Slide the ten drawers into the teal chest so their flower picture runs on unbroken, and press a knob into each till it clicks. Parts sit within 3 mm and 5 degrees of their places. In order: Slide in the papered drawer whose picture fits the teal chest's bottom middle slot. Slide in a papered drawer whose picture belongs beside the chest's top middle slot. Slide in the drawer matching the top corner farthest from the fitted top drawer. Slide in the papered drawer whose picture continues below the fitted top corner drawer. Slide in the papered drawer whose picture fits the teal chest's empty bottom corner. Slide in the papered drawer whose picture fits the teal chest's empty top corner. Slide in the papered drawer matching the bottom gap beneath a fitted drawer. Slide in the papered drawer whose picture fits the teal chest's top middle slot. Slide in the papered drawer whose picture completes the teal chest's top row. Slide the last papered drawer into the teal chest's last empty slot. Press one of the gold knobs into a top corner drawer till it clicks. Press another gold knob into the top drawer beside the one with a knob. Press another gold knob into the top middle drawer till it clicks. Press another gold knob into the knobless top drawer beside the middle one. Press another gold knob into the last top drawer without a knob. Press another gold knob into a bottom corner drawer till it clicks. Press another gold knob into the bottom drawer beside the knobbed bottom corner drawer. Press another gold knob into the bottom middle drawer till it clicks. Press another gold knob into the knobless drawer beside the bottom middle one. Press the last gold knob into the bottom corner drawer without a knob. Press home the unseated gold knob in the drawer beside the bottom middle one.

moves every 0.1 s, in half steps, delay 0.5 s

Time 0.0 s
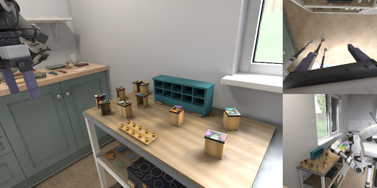C522 R418536351499600500586500449110e385510428

hold
B501499500
B503496498
B506491496
B509486495
B512482494
B514478492
B516474490
B519470489
B522467488
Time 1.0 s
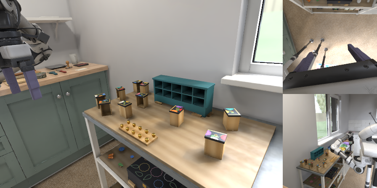C522 R420536350500600500586500448110e388510427

B523464486
B524461485
B526459485
B527457484
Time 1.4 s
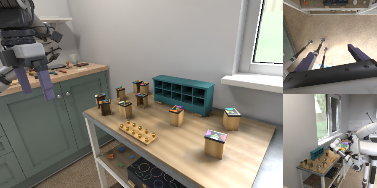C522 R432536347500600500584500447110e401510425

B528456483
B529455483
B529455483
B529455483
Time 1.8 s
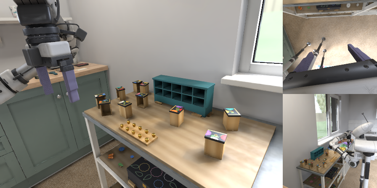C522 R453536341499600500582500443110e429510419

B528456484
B527457484
B527458484
B526460485
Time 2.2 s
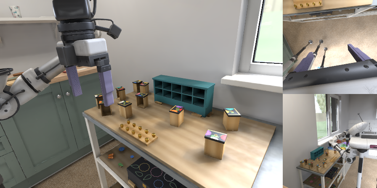C522 R473536334499600500579501439110e449510415

B524462486
B522465487
B520468488
B518472489
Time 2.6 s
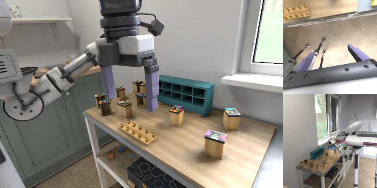C522 R498536324499600500576501435110e482510405

B516475491
B514479492
B511484494
B508489496
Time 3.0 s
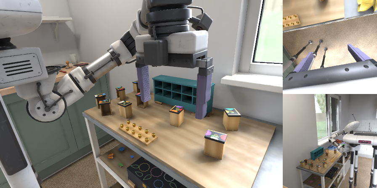C522 R517536316499600500573501432110e502510397

B504493497
hold
hold
hold
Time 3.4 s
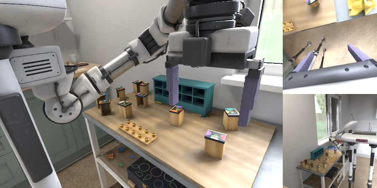C522 R527536311499600500572501430110e513510393

hold
hold
hold
hold
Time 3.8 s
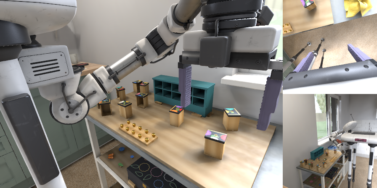C522 R531536308499600500571501429110e517510391

R500496500
R500486500e500486500
R500472500e500472500
R500460500e500460500
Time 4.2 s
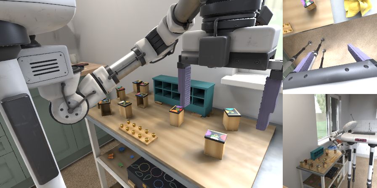C522 R531536309499600500571501429110e517510391

R500452500e500454498
R500448500e500452498
R500450500e500452498
R500452500e500454500
R500456500e500454500
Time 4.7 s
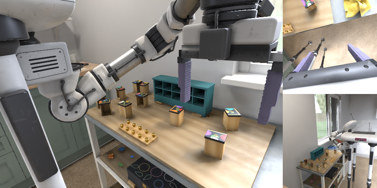C522 R531533309499600500571501429110e517507391

R500456500e500456500
R500456500e500456500
R500456500e500456500
R500458500e500456500
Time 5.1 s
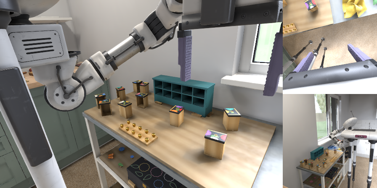C522 R531522309499600500571501429110e517497391

R500460500e500458502
R500468500e502462504
R500482500e502476502
hold
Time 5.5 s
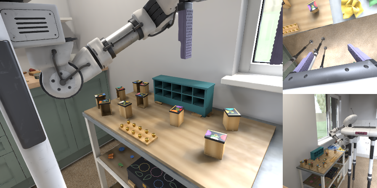C522 R531511309499600500571501429110e517485391

hold
hold
hold
hold
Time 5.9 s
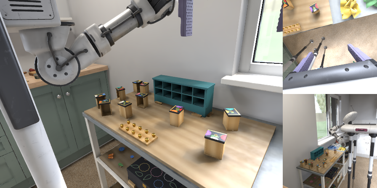C522 R531504309499600500571500429110e517477391

R500504524493494513466
R498508550486488525500
R495508575477484536500e476546590
R490504589467480545500e456550611
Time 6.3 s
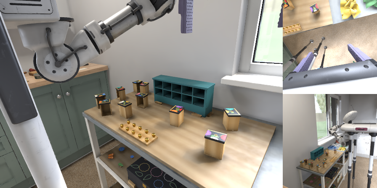C522 R531504309499600500571501429110e517477391

R481492604456474551500e429556631
R476478614446468552500e412578637
R475458618435464547500e401602628
R474444614431462541500e396620608
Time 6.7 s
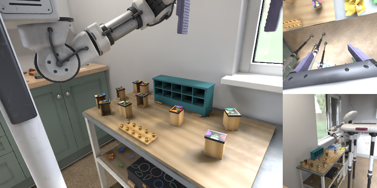C522 R530505318484598490575505434105e515484402

R474430610428460535500e386622589
R478422608426456527500e383616567
R482412608427452521500
R488408607427450519500
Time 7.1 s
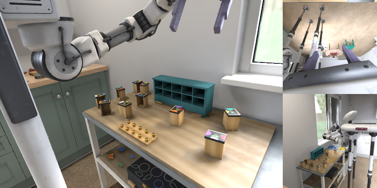C522 R526502338460580455584512447076e503494424

R494404609429446515500
R498404612431444513500
R503408618431442513500e396568498
R509414626431442513500e403560491
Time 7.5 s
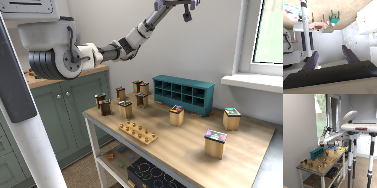C522 R521484364472527408596509474076e473525446

R512422634433440515500e413552484
R514432639435440515500e418542482
R513448645435442515500e420530482
R509462652435442515500
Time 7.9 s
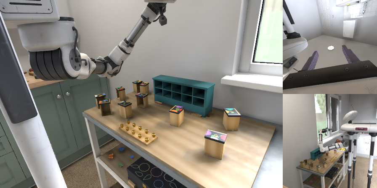C522 R520466385507482402599513504076e456539447

R505482656437442515500
R499498656437442515500
R493516657439442514500
R485532653439442514500
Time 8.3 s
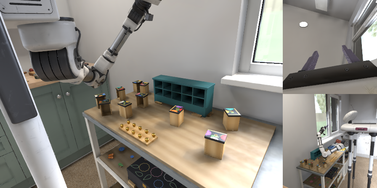C522 R522451414548443433588533535076e436550445

R475552646441442514500
R466568639443442514500e437448489
R459584629445442514500
R454596618445442518500
